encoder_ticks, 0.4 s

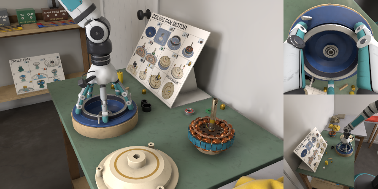R joints 27 28 116 0 35 -95, 480 -212 61, 0 0 -100, 37 93 0, 158, tips 0 -90 147, 86 -27 147, 52 72 148, -51 72 147, -85 -27 148. Torso joints 661. Base. Camera 192 -973 511, 44 77 -46, 87 -50 -1
2355,2372,3369,2052,2451,962,158,0,-90,147,86,-27,147,52,72,148,-51,72,147,-85,-27,148,661,0,0,2048

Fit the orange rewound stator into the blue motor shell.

2355,2309,3365,2052,2516,962,158,0,-90,147,86,-27,147,53,73,146,-52,72,146,-85,-27,147,661,0,0,2048
